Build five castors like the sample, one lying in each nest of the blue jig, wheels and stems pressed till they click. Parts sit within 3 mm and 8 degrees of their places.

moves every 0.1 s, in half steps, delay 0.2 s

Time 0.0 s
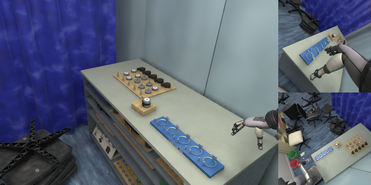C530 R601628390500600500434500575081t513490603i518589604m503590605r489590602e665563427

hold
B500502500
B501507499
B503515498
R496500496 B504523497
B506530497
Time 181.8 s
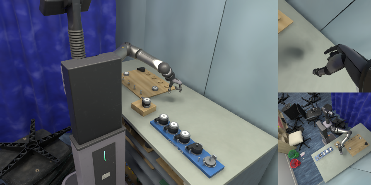C530 R560664539501600500597499526042t513502604i513577605m505536562r492534555e481607572

R410498614500474502500
R410498614500474502500
R410498614502474500500
R410498614502474500500e396488486
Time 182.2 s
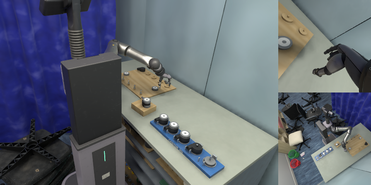C530 R546664558501600499592500540042t513502604i513577605m505536562r492534555e461605575

R410498614502474500500e404492480
R410498614500472500500e410496478
R410498614500472500500e418492474
R410498614500474500500e430494474
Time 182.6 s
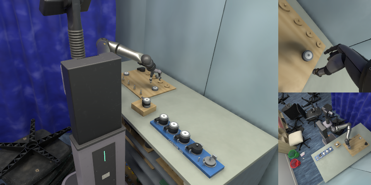C530 R531664577501600500585499553042t513502604i513577605m505536562r492534555e443602573

R410500614500474502500e436494474
R410498614500474500500e448498476
R410498614500474500500e456498478
R410498614500474500500e462498480
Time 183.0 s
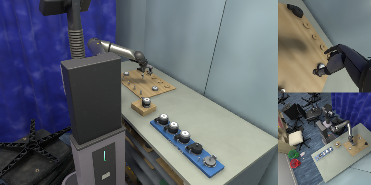C530 R517664596500600500576500565042t513502604i513577605m505536562r492534555e430601569

R410498614502474500500e472498484
R410498614502472500500e478504488
R410498614502472500500e488506494
R410498614500474500500e496514500
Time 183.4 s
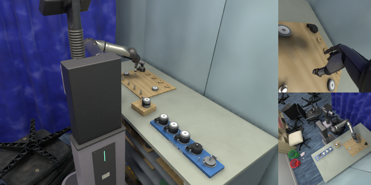C530 R502664614501600500566500575042t513502604i513577605m505536562r492534555e424601566

R410502612500474500500e502516504
R412512608500474502500e508526508
R420524600500476502500
R442536572502482502500
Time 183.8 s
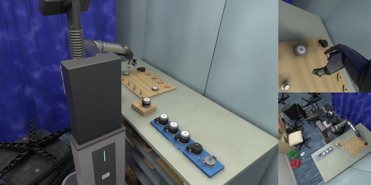C530 R488664633501600499554500584042t513502604i513577605m505536562r492534555e422603565

R466542542502488500500
R486532516
R494516504502496500500
hold
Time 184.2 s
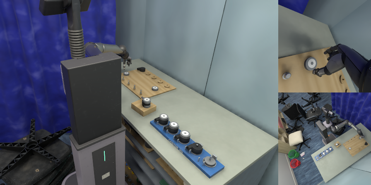C530 R478670645500600499545500589042t513502604i513577605m505536562r492534555e424608567

hold
hold
hold
hold
R502498496
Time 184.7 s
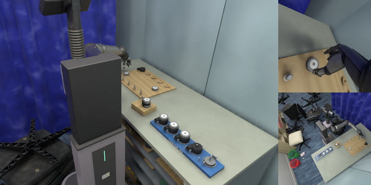C530 R478672645500600500544500590042t513502604i513577605m505536562r492534555e425609567

R502496494
hold
hold
hold
R500510494
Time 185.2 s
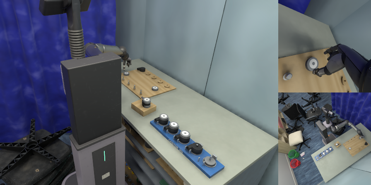C530 R478671645500600500544500590042t513502604i513577605m505536562r492534555e425609567

R500526492
R500546492
R500558494t500502500i500498500
R498556496t500505500i500496500
R500546496t500502500i500498500
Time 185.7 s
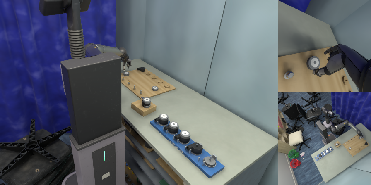C530 R478675644500600500544500590042t513502604i513577605m505536562r492534555e425610567

R498526498t500506500i500495500
R500512498t500499500i500501500
Ri500501500
Rt500502500i500497500
